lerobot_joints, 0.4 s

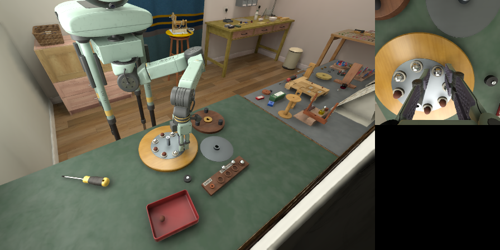R joints -68 105 85 116 74 88 -128, 651 59 45, 0 0 -100, 98 -19 0, 34. Torso joints 599. Base. Camera 1083 -218 619, -61 43 -67, 56 83 2
{"j1.pos": -68.0, "j2.pos": 105.3, "j3.pos": 84.9, "j4.pos": 116.4, "j5.pos": 73.9, "j6.pos": 87.7, "j7.pos": -127.7, "grip.pos": 28, "t1.pos": 599.1, "forward.pos": 0.0, "left.pos": 0.0, "turn_left.pos": 0.0}

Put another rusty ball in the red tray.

{"j1.pos": -68.1, "j2.pos": 106.9, "j3.pos": 82.4, "j4.pos": 115.3, "j5.pos": 71.4, "j6.pos": 89.4, "j7.pos": -127.1, "grip.pos": 28, "t1.pos": 599.2, "forward.pos": 0.1, "left.pos": 0.0, "turn_left.pos": 0.0}
